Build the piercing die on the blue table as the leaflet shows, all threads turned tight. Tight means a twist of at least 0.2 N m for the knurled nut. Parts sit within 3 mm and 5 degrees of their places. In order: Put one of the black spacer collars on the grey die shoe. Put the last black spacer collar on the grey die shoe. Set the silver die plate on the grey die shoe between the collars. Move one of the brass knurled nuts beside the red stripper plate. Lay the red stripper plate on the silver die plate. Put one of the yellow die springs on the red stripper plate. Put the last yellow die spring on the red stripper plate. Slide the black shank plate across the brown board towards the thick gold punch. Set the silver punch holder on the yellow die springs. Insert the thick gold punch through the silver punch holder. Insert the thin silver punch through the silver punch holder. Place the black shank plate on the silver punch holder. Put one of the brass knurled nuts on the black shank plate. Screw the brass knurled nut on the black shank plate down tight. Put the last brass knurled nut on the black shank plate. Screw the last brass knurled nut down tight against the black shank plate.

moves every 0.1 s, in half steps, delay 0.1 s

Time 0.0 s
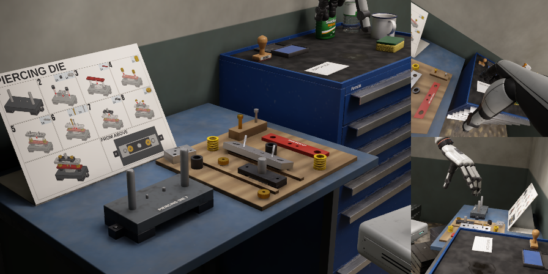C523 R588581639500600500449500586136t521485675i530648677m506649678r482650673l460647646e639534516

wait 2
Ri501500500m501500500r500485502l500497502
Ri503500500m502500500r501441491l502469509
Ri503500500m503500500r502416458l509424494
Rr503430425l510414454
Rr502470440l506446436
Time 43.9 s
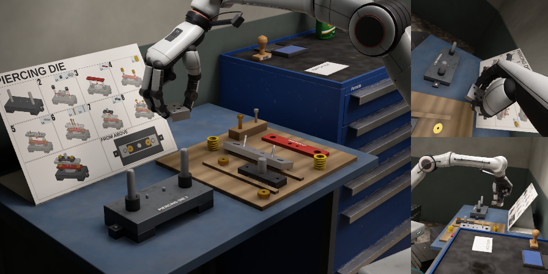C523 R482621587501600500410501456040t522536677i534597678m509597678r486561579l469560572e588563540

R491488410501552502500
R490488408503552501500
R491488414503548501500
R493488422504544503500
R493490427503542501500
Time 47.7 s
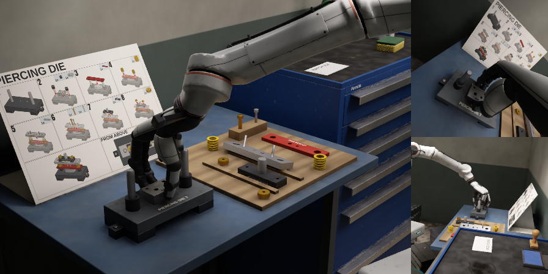C523 R475646535500600501429499571039t521536677i533597678m508597678r486561579l469560572e600549506

Ri500501500m500501500
Rt500499500i500502500m500502500
R504498498t500499500i500502500m500502500
Rt500498500i500503500m500502500
Rt500494500i500506500m500505500r500500504l501497503
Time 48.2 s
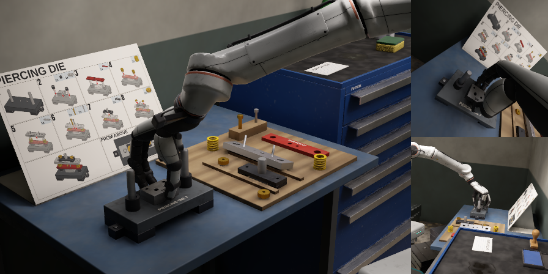C523 R475645535500600501429499571045t521533677i534599678m509600679r486561579l469560572e600549506

Rt500496500i500505500m500504499r500498505l500498504
Ri500502500r500497510l501497508
Rl500500505
R503494501r500500505l501500503
R503486501r500500503l501500502
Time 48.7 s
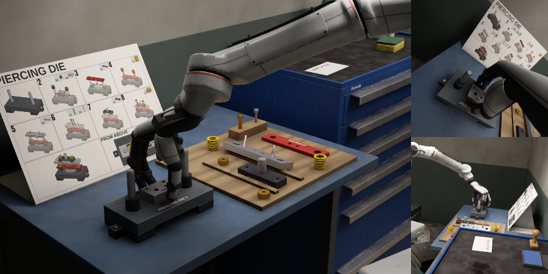C523 R475646535500600501429499571054t521529677i534604678m509604678r486557589l469557580e601549506

R502476499r500500503l500500502
R502468499r500500503l500500502
R502472499r500500502l500500502
hold
R503498501
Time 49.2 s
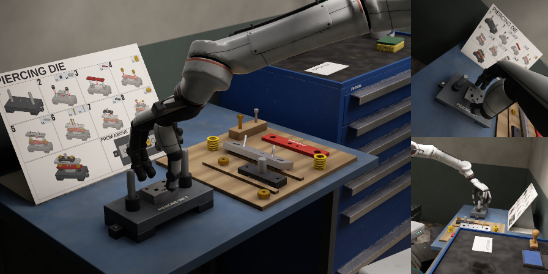C523 R475640535500600501429499571054t521528677i534604678m509604678r486558593l469557583e602548506

Rl501499501
hold
Rl501499501
R502494499t500504500i500497500m500497500
R503474501t500509500i500494500m500492500
R504450503t500506500m500494500
R511428517t500505500i500494500m500495500
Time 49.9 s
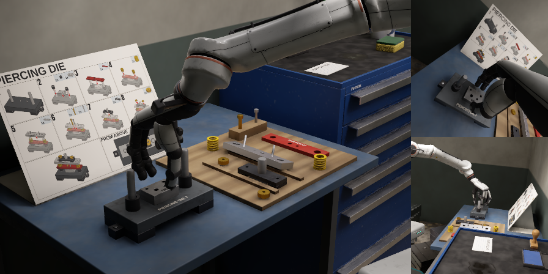C523 R475639535500600501429499571050t521531677i534603678m509602678r486557594l470555584e603548506

R522422534500502500500t500500499i500499500m501500500
R536436556498504501500t501508498i500496499m500496499r500500499l500500499
R549462576500508500500t500501500i500497500m500498500r500499500l500500501
R553484585499510498500t500504499i500497499m500498499l500501500
R554496587499508498500t501512497i499492498m500494498r500500497l500501497
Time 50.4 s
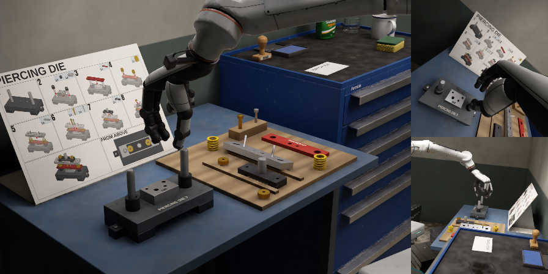C523 R483621547499600501432499573033t522540676i534595678m509594677r486557593l470555584e611546507

R555500589500508500500t500499500i500499500m500500501r500501500l501500500
R558498589500510500500t500505500i500497500m500497500r500501498l500500499
R557498588502510499500t499493502i501504501m500502501r500500502l500499502
R557500588502510499500
R556508586502510499500i500503501m500502501
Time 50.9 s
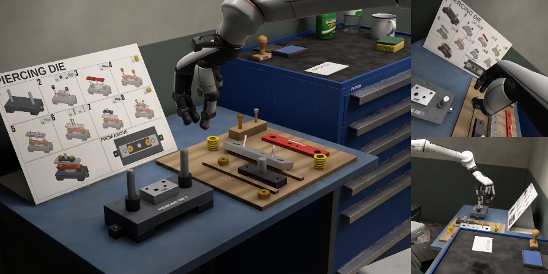C523 R497621572500600500438500579025t522544675i534591677m509592677r486557592l470556583e617545509

R552518583502510499500t500498501
R545544569502510499500
R533572550502510499500
R518590527502508499500
R508592507502506499500
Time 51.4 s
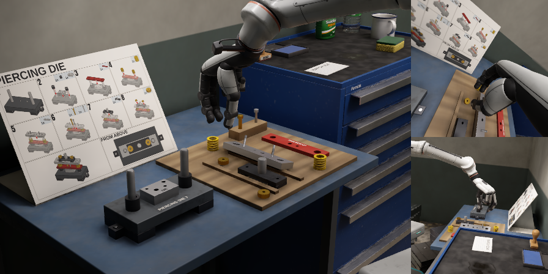C523 R510631592500600499446501584033t521539677i534594678m509594678r486557594l470555585e617545512

R504578498502504499500
R501556497
R501528497
hold
hold
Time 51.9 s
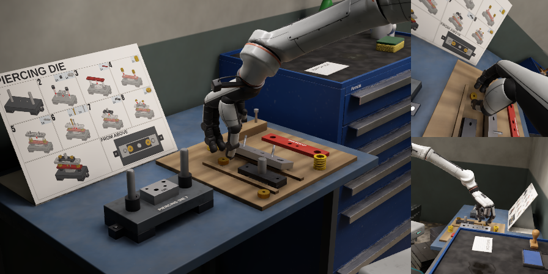C523 R511649593501600499448501586033t521539677i534594678m509594678r486557594l470555585e612546515

hold
R503512501501502502500
R503524501
R502528499
R502520499
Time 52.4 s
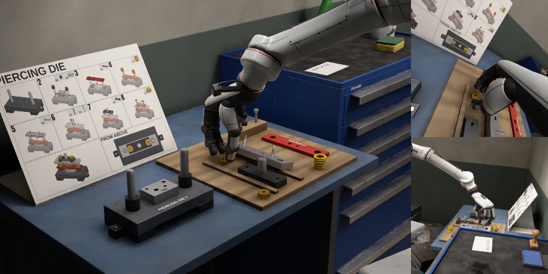C523 R511652593500600500449500586033t521539677i534594678m509594678r486557594l470555585e612547516

R502512499
hold
hold
Rt500504500i500497500m500497500
Rt500506500i500494500m500495500
Rt500506500m500494500
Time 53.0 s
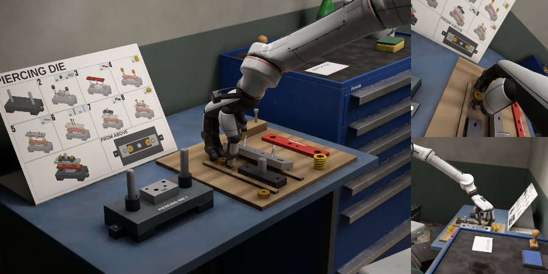C523 R510655593500600500449500586032t521540677i534593678m509593678r486557594l470555585e611547517

Rt500506500i500494500m500494500
Rt500506500i500494500m500494500
Rt500506500i500494500m500494500
Rt500501499i500494499m500500499
Rt500505499i500498500m500497499
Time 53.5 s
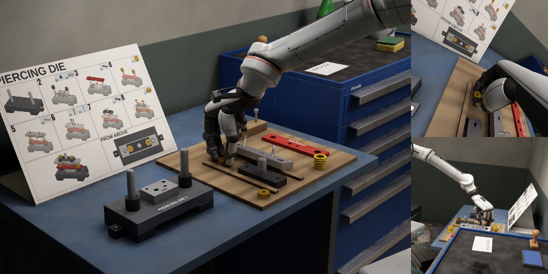C523 R510655593500600500449500586018t521545678i534584678m509586679r486557594l470555585e611547517

Rt500509498i499498499m500496498r500500499l501501499
Rt501513497i499497499m500494498r500500496l501501496
Rt501514496i499495498m499493497
Rr500500496l501501496
Rr500500496l501501496
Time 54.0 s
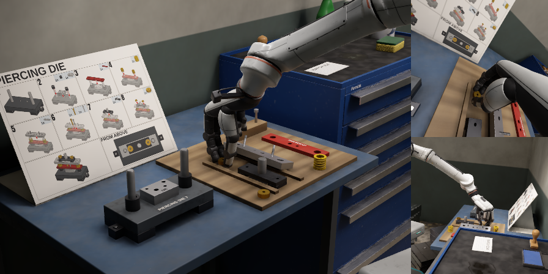C523 R510655593500600500449500586016t521547677i534583678m509585678r486557590l470556581e611547517

Rr500500496
Ri499494498r499501496l500501497
R503494501r499501496l500500497
R505474502
R511450503r500501496l500501497
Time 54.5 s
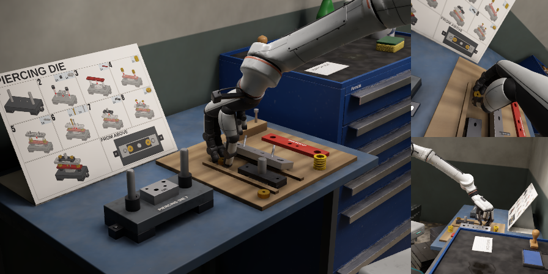C523 R510655593500600500449500586015t521548677i534583678m508585678r486557585l470558577e611547516

R532432513
R557428522
R582448532498500501500r499502499l500501499
R596476538
R602494539
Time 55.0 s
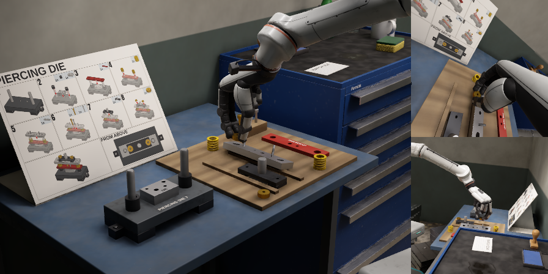C523 R522640598499600500449499586015t521548677i534583678m508585678r486559580l469559573e621545511

R603498541r500502499
R603498541
R602498539
R604500540501500497500
R602504539
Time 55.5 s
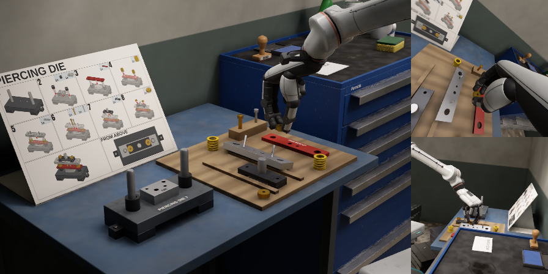C523 R550639610499600500449500586015t521548677i534583678m508585678r486561580l469559573e630544504

R588526535
R574548529
R547556516
R522550507
R505530502501500497500
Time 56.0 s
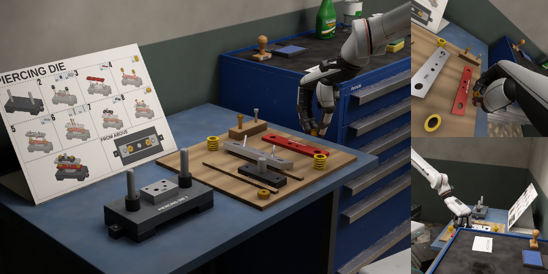C523 R571646618499600500449500586015t521548677i534583678m508585678r486561580l469559573e630544505

R502510499
hold
hold
hold
hold
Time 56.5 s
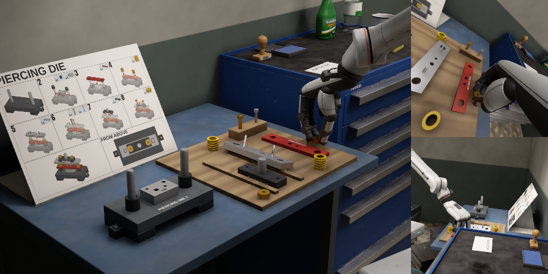C523 R572652619500600500449500586015t521548677i534583678m508585678r486561580l469559573e629544506

R497500499
hold
hold
hold
R502504499
R502510499501500502500t502511497i498493498m500494498
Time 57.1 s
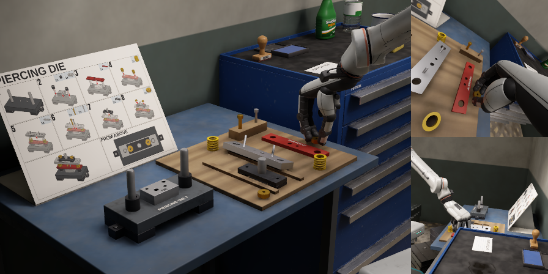C523 R572652619500600500449500586015t521548677i534583678m508585678r486561580l469559573e629544507

R502514499
R502510499
R502506499
Rt501509498i499495498m501496499
hold
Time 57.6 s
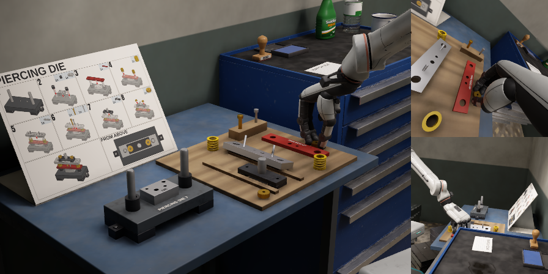C523 R572655619500600500449500586015t521547677i534583678m508584678r486561580l469559573e629544508

hold
Rt500505499i499497499m500498499
Rt500501500i500500501m499500500
Rt500499500i500501500m499501500
Rt500499500i500502500m500501500
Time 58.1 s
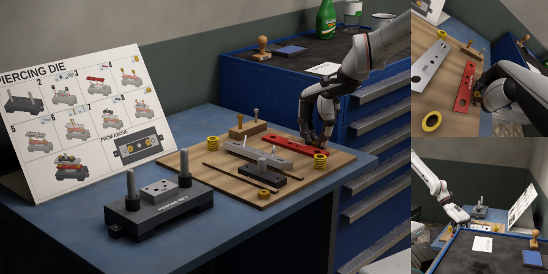C523 R572655619500600500449500586017t521546677i534584679m509585679r486561580l469559573e629544508

Rt500498500m500502500
Rt500497500i500503500m500503500
Rt500491499i500510499m500509499r500497504l501498503
Rt500491499i500509499m500507499r500496505l500498504
Rt500493499i500505500r500499507l501497508
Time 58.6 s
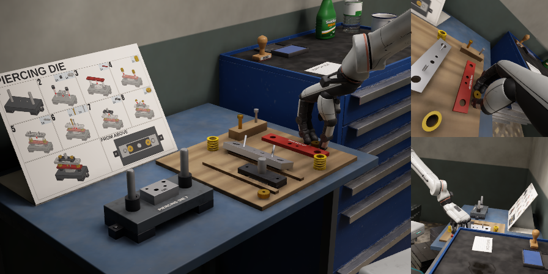C523 R572655619500600500449500586030t521540677i534591678m509592678r486559582l469558574e629544508

Rt501500500r500499505l500499505
Rt500502500
Rt500503500m500499500r500500503l501500502
Rr500500503l501500502
Rr500500503l501500502
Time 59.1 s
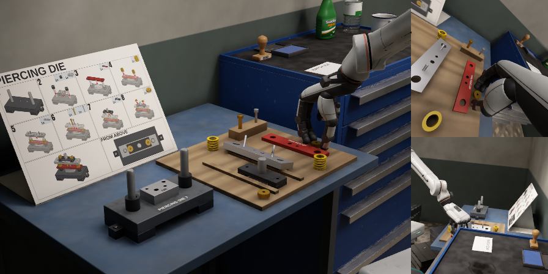C523 R572655619500600500449500586034t521539676i534594678m509594678r486558589l469556581e629544508

Rr500500503l500500502
R500492500r500500503
R502482499l501499502
R502476499
R500478500
R500484500
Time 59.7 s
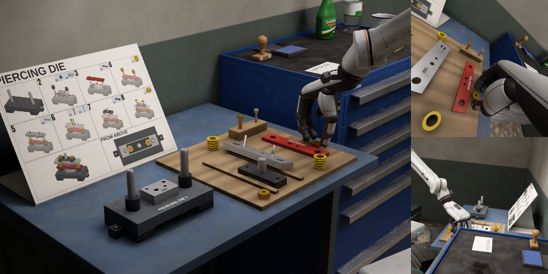C523 R572652619500600500449499586033t521539676i534594678m509593678r486557593l470555584e629544506

hold
hold
hold
Rt500499501i500503501
Rt500487503i498516503m499489492
Rt500469503i495534503m498470466
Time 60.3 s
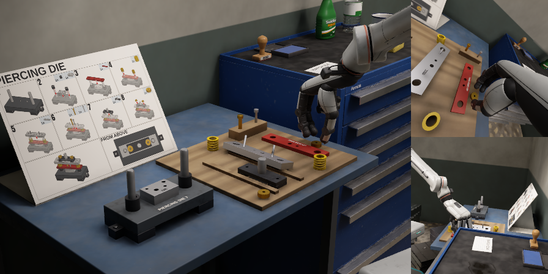C523 R572650619500600500449500586033t521539677i534594678m509593678r486557594l470555585e629544505

Rt500456500i491540500m500469442
Rt501464497i493533496m500484449
Rt500475496i496521495m501500468
Rt500488497i496511496m501501485
hold
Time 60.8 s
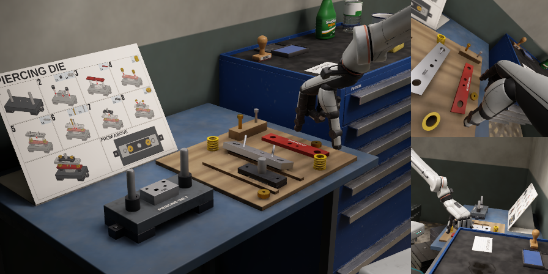C523 R572650619500600500449500586090t522490677i525641679m508562614r486557594l470555585e629544505

Rm501499496
R501494497500504500500t500506501i499496500m500500498
R500482491500514500500t500511501i499491500
R500474487502524499500t500513501i499491500
R499480485502532499500t500512500i500493499
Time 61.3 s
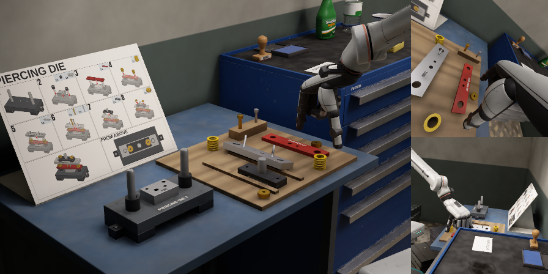C523 R572648618499600500453500588088t521491676i521638679m509562606r486557594l470555585e630544504

R499490485500534500500t500512500i500491499
R499496485499534498500t500512500i500489500
R500500482499538498500t500512500i500489500
R499502480499542498500t500511500i500488500
R499504480499546498500t500510499i500488496
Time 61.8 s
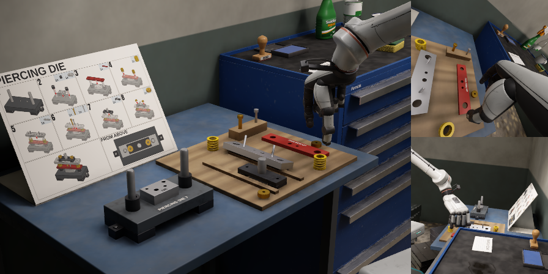C523 R571646614499600500484499599060t521510677i521622678m509562606r486557594l470555585e633544499

R498506479501552497500t500509495i500488489
R497508477501556497500t500509489i502488480
R498512479499556498500t501509483i501496490
R499518480497558499500t500504490i501497491
R498522483497558499500t501504490i500499496
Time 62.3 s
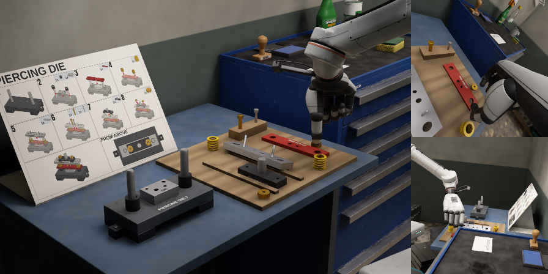C523 R571647608499600502534499594034t522527665i523603661m509562606r486557594l470555585e630544504

R498526488497552499500t501504494i501497495
R500534491496540497500t501502496i500500498
R502532495496526497500t502500499
R501518497499512498500
Rt500500499
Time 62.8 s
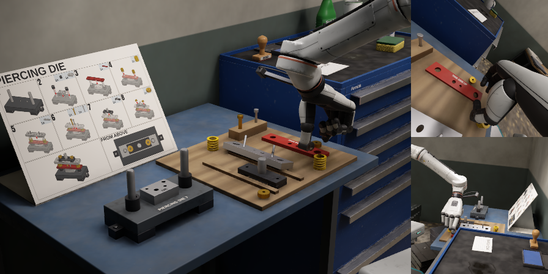C523 R570655605500600501570499571029t524531656i523601656m509562606r486557594l470555585e619545514

hold
hold
R503510501498498501500
R502520504497498504500
R501524502
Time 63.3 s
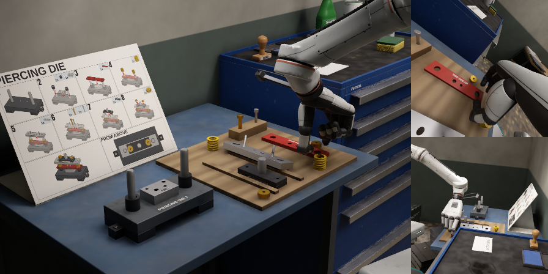C523 R570657605500600500571500571029t524531655i523602656m509562606r486557594l470555585e618545515

R502520499
R502510499
hold
hold
hold
R502502499
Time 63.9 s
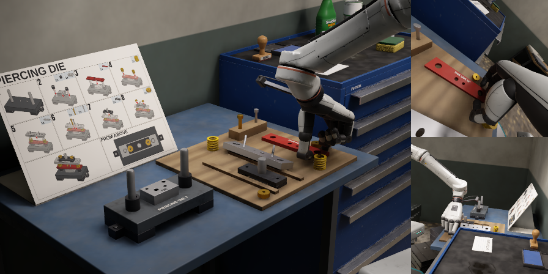C523 R570661605499600500570501571029t524531655i523602656m509562606r486557594l470555585e617546516

R502506499
Ri500500501
R500498500
hold
Ri500500501
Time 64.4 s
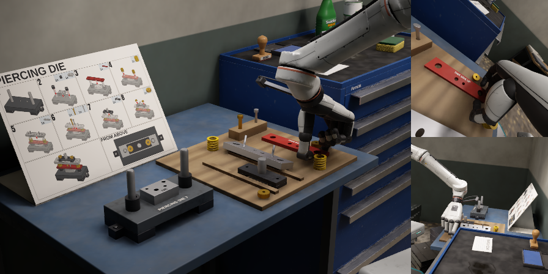C523 R570661605499600500570501571029t524531655i523601656m509562606r486557594l470555585e617546517

R502500499
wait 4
R502502499
hold
hold
Rt500506500i500497500
Rt500508500i500495500
hold
Rt500499500i501495500
Ri501495501
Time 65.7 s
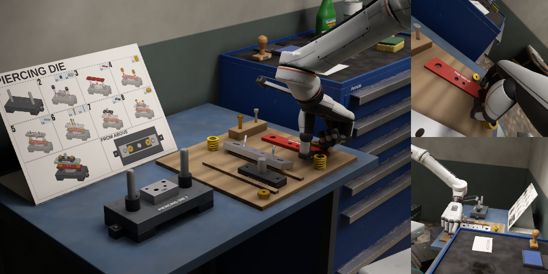C523 R570661605499600500570501571020t524538655i524597656m509562605r486557594l470555585e617546517

Rt500502499i500497499m500500499l500500499
Rt501512496i501490496m500500496r500500496l500501497
Rt502520493i503484492m500500495l501500496
Rt502520493i503482492m500500495r500500496l501501496
Rt502521493i503480492m500500495r500500496l501501496
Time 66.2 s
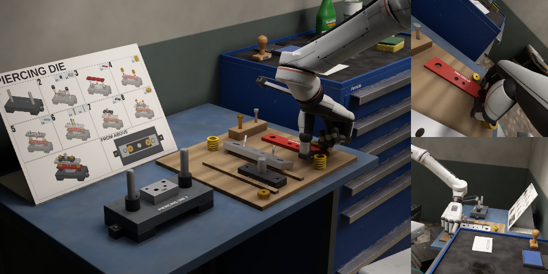C523 R570661605499600500570501571018t524539654i524594655m509562601r486557590l470556581e617546517

Rm500500496r500500496
Ri504480491m500500496r500501496l500501497
Rt502521492m501500496r500501496l500501497
Rm501500496r499501496l500501497
R500496500499500498500m500500496r499501496l500501497
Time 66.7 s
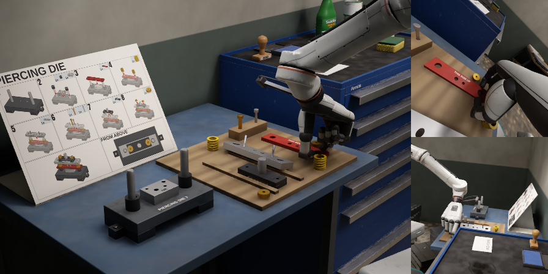C523 R570661605499600499570501571018t524539655i525594656m509562595r486558585l470558576e617546517

R500490500m500501496l500501497
R501482502495500496500r500502498
R499478503494500492500
R497474504491500491500
R497474504491500491500m500501499r499502499
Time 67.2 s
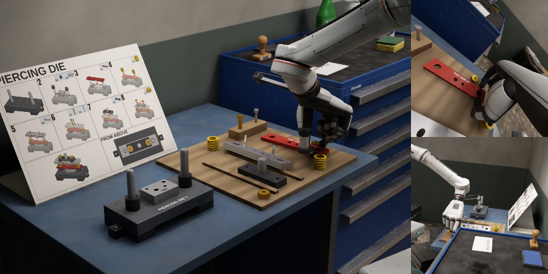C523 R570657606503600495571501571018t524539655i525593656m509563590r486560580l469559573e616546518

R501480506492498493500
R505488506495494496500
R513492511499488498500
R516494519499484498500
R521496523499478498500
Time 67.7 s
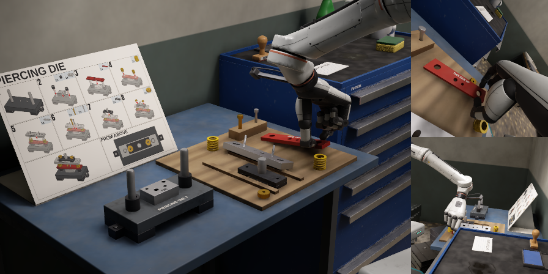C523 R572654608509599490566501575018t524539656i525593656m509564589r485561580l469559572e615547519

R523496526500474500500
R523494526501476502500
R519496524503478501500
R514496518503484501500
R511496512502490499500
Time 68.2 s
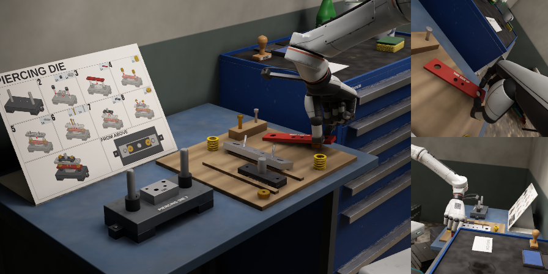C523 R577654615511599492550502587018t524539656i525593656m509564589r485561580l469559572e619546517

hold
hold
hold
R502498499502500504500
R504500498503500505500
